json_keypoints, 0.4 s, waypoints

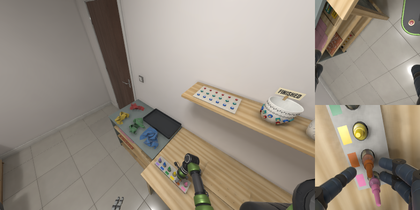R 368 -194 879, 3 -3 -100, 59 -81 4, 32, tips 0 -25 146, 12 24 146, -12 24 147. L 166 212 1011, 48 -5 -88, -87 8 -48, 126, tips 0 75 145, 12 -74 147, -12 -74 147. Base. Camera 115 -3 1845, 76 -3 -65, -4 -100 0
{"right": {"points": [364.8, -190.4, 999.2, 352.6, -173.1, 878.2, 383.2, -215.0, 880.3], "thumb": [0.0, -24.8, 145.8], "index": [11.5, 24.2, 146.4], "middle": [-11.5, 24.2, 147.1]}, "left": {"points": [108.7, 217.4, 1116.6, 102.3, 217.6, 976.2, 229.9, 206.2, 1046.5], "thumb": [0.0, 75.2, 145.4], "index": [11.5, -74.1, 146.5], "middle": [-11.5, -74.1, 146.5]}, "base": [0.0, 0.0, 0.000]}

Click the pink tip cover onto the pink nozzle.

{"right": {"points": [364.3, -190.6, 959.6, 352.1, -173.1, 838.7, 383.1, -215.4, 840.8], "thumb": [0.0, -25.1, 145.8], "index": [11.5, 25.1, 147.0], "middle": [-11.5, 24.0, 147.1]}, "left": {"points": [108.8, 217.5, 1116.6, 102.4, 217.7, 976.2, 230.0, 206.3, 1046.4]}}
